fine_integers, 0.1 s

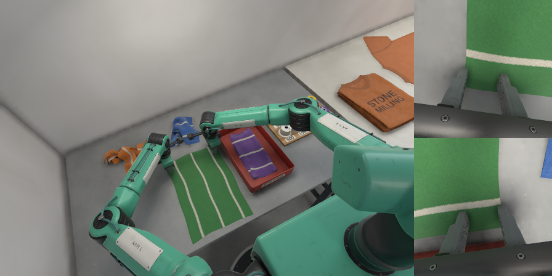R 677 30 14, 1 -1 -100, 100 1 1, 40. L 680 257 14, 1 0 -100, -100 0 -1, 40. Base. Camera 87 242 957, 56 -18 -80, -42 -90 -9
67678,3026,1378,22022,22290,15,3972,68018,25685,1371,-22188,22218,-104,4015,0,0,0

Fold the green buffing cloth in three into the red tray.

67683,3002,1157,22035,22297,22,3973,67976,25687,1183,-22178,22216,-65,4024,-1,2,1
